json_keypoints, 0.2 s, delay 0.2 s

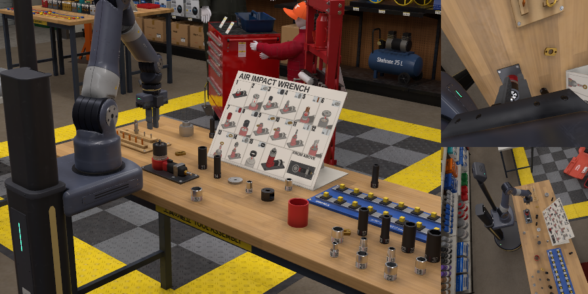R 389 120 145, -1 -1 -100, 100 -1 -1, 17. Base. Camera -1069 -1582 833, 69 65 -33, 69 -73 0
{"arm": {"points": [389.4, 121.0, 264.7, 370.3, 120.4, 144.8, 407.1, 120.1, 144.6]}, "base": [0.0, 0.0, 0.000]}

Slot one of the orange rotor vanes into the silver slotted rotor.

{"arm": {"points": [427.8, 207.4, 252.7, 408.7, 207.6, 132.8, 445.5, 207.3, 132.6]}}
